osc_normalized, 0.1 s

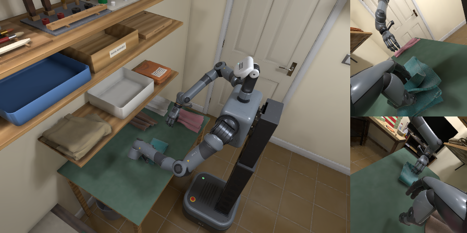R 489 -84 95, 2 5 -100, 11 99 5, 50, tips 17 13 124, 27 80 125, 6 80 125, -16 80 121. L 512 224 36, -1 -21 -98, 3 98 -21, 37, tips 17 -20 123, 26 -73 125, 6 -73 125, -15 -73 121. Base. Camera -8 998 1365, 29 -64 -71, -88 -47 7

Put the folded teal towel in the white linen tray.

[0.000, 0.000, 0.000, 0.000, 0.000, 0.000, -0.05, 0.000, 0.000, 0.000, 0.000, 0.000, 0.000, 0.000, 0.000, 0.000, 0.000, 0.000, 0.000, 0.000, 0.000, 0.000, 0.014, -0.002, 0.006, 0.25, 0.000, 0.000, 0.000, 0.000, 0.000, 0.000, 0.000, 0.000, 0.000, 0.000, 0.000, 0.000, 0.000, 0.000, 0.000]
